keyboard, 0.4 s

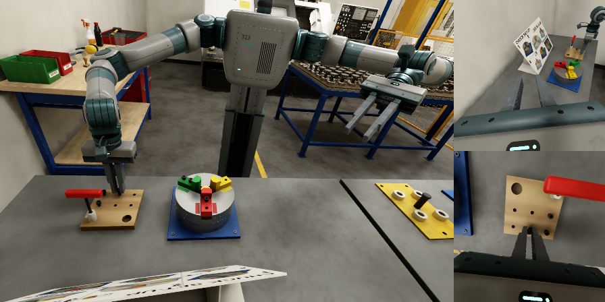R -282 519 501, 0 100 0, -99 0 -12, 12. L 342 215 457, -63 54 -55, -66 1 75, 32. Base. Camera 567, 7 56 83, 99 -12 0

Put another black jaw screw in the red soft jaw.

R> d46 r53 s15 x12
